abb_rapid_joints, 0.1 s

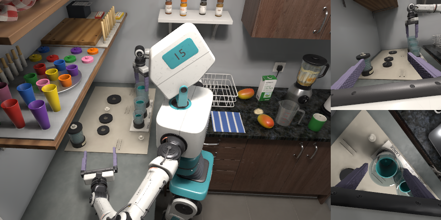R joints 93 72 -80 93 -89 103 146, 444 -448 187, 0 -1 -100, -81 58 -1, 106. L joints 92 83 -131 118 -145 -39 -152, 422 172 188, 47 -88 0, -88 -47 0, 128. Torso joints 398. Base. Camera -104 815 1105, 22 -74 -64, -96 -29 1
T_ROB_R: MoveAbsJ [92.8,72.2,-80.3,92.7,-89.1,102.6,146.1], vmax, fine, tool0;
T_ROB_R: g_MoveTo 106.0;
T_ROB_L: MoveAbsJ [92.1,82.8,-130.8,117.8,-144.8,-39.2,-152.1], vmax, fine, tool0;
T_ROB_L: g_MoveTo 128.0;
Set_torso [397.5];
Set_base [0.0,0.0,0.0];

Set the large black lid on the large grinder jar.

T_ROB_R: MoveAbsJ [96.3,67.5,-78.9,87.4,-89.9,108.8,141.8], vmax, fine, tool0;
T_ROB_R: g_MoveTo 123.0;
T_ROB_L: MoveAbsJ [92.1,82.8,-130.8,117.8,-144.8,-39.1,-152.0], vmax, fine, tool0;
Set_base [-0.1,0.0,0.0];
